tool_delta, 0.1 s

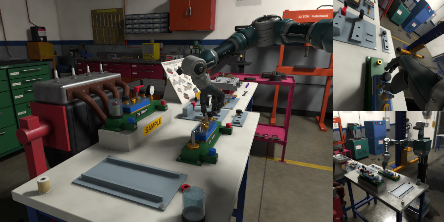R 174 287 937, 0 100 0, 82 0 58, 35, tips 14 21 124, 24 72 125, 6 72 125, -10 40 66, -21 40 59. Base. Camera 392, 0 28 96, 100 1 0

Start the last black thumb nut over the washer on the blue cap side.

R501500500500501446501t500500500i499500500m500500499r500500500l500500500
